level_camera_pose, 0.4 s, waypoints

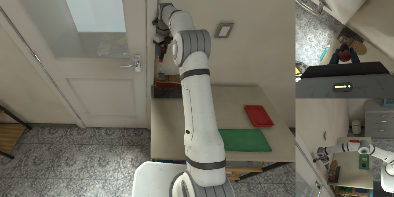R 87 470 746, 1 100 3, 79 -3 61, 33. Base. Head 5 50. Camera 820, 0 77 64, 100 0 0
R522618437501600503579497561033 B500500500 E500500

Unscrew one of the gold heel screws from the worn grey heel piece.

R521617436501600503597500474024 E500499
